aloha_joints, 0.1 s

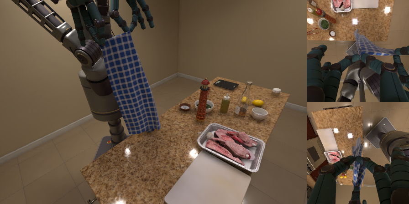R joints 19 -45 0 125 -17 85 -154, 194 -413 1570, 16 -3 -99, -66 74 -13, 0, tips 0 -27 231, 37 136 228, 0 2 233, -37 124 233. L joints -72 23 -8 89 -8 79 111, 329 -293 1604, 9 -9 -99, -70 -71 0, 0, tips 0 25 230, 37 -124 232, 0 -3 232, -37 -124 232. Torso joints 324. Camera 466 -1155 1679, -4 84 -53, 100 1 -6
[-1.249, 0.400, -0.135, 1.556, -0.144, 1.384, 1.939, 0.00, 0.000, 0.025, 0.230, 0.037, -0.124, 0.232, 0.000, -0.003, 0.232, -0.037, -0.124, 0.232, 0.340, -0.793, 0.007, 2.176, -0.297, 1.479, -2.687, 0.00, 0.000, -0.027, 0.231, 0.037, 0.136, 0.228, 0.000, 0.002, 0.233, -0.037, 0.124, 0.233, 0.324]

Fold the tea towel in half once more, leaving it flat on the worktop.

[-1.261, 0.363, -0.130, 1.591, -0.138, 1.419, 1.953, 0.00, 0.000, 0.013, 0.226, 0.037, -0.124, 0.232, 0.000, 0.017, 0.222, -0.037, -0.124, 0.232, 0.335, -0.831, 0.022, 2.186, -0.272, 1.541, -2.676, 0.00, 0.000, -0.011, 0.225, 0.037, 0.142, 0.224, 0.000, -0.020, 0.221, -0.037, 0.124, 0.233, 0.324]
